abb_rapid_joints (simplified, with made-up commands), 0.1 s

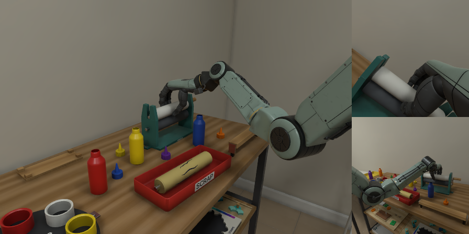R joints 33 30 83 33 -60 -35, 767 -289 126, 43 -1 -90, 90 0 43, 38, tips 19 26 149, 27 83 150, 5 83 150, -16 82 145. Torso joints 659. Base. Camera 215 469 403, 54 -78 -32, -82 -57 2
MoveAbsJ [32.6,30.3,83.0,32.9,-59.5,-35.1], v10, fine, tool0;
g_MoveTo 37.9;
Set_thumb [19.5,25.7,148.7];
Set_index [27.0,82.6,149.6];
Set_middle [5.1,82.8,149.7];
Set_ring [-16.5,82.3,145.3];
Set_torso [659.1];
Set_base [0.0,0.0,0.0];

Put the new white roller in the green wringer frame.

MoveAbsJ [32.6,30.2,83.0,33.0,-59.6,-35.2], v10, fine, tool0;
g_MoveTo 23.9;
Set_thumb [18.5,32.7,147.8];
Set_index [27.0,78.6,149.6];
Set_middle [5.1,80.8,149.7];
Set_ring [-16.5,81.3,145.3];
Set_base [-0.1,0.0,0.0];
